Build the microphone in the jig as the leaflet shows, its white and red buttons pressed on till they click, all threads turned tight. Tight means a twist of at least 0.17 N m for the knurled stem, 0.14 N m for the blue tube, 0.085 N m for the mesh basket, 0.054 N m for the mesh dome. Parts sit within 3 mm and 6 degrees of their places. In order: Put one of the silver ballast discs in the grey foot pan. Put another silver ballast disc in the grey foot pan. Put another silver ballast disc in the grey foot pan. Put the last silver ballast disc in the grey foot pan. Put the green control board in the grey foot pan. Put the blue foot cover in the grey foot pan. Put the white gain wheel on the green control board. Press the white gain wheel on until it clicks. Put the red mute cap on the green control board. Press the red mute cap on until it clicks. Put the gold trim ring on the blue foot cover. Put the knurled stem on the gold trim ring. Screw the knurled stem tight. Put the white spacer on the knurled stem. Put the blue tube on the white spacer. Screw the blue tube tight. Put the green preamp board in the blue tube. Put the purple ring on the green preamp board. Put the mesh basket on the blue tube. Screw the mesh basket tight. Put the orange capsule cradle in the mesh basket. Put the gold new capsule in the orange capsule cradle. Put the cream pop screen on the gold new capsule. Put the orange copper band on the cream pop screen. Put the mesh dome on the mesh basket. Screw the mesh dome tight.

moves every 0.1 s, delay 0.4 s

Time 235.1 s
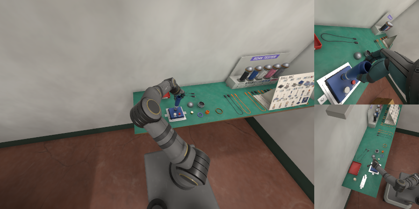C551 R541647387500600501597500525035t512514605i520562605m506562606e489579306

R501500499499527500500
R501500500500515500500
hold
hold
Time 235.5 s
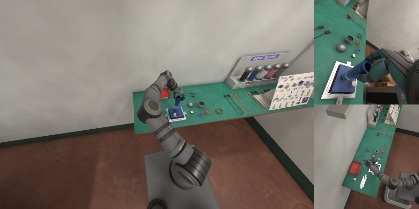C551 R541647386501600500592499461035t512514605i520562605m506562606e495591318

hold
hold
hold
Rt502510499m499494498
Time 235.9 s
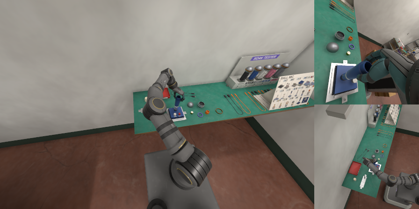C551 R541647386501600500586499450035t512514605i520562605m506562606e497592321

R501500500
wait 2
Rt501505499i500498499m500497499
R501500500500499501500t499500500i501500500m501500500
R501500500500493500500t500499500i500501500m500501500
R501500500500484500500t500499500i500502500m500502500
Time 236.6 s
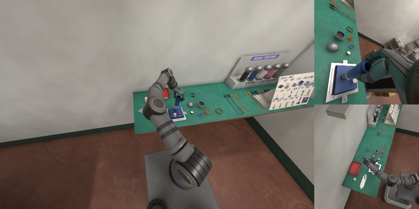C551 R541647386501600500586500450035t513514605i520562605m505562606e498592321

R501500500500471500500t500498500i499503500m500503500e480490480
R501500500500460500500t500497500i500503500m500503500
R501499500500449500500t500494500i500506500m500507500
R501499500500443500500t500497500
R501500500500439500500m500504500
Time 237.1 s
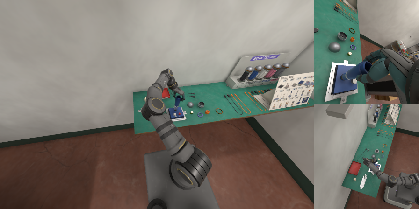C551 R541647386500600500592500461038t513512605i520563605m505563606e494590317

R500500501500439499500
R500500501500445499500
R500500501500452500500
R501500501501460500500
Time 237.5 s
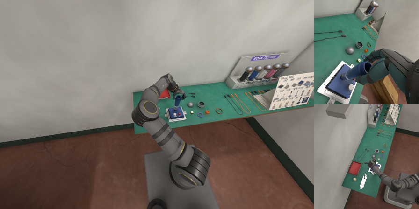C551 R541647386499600500597501526049t513508605i520569605m505570606e490577305

R501499501501466500500
R500498501501471500500
R500498501500473500500
R500498501500474500500
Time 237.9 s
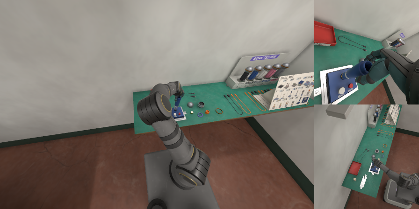C551 R541647386500600499558501581049t513508605i520570605m505570606e507559300

R500499500500474501500
R500499500500474501500
R500499501500472501500
R500499501500469500500
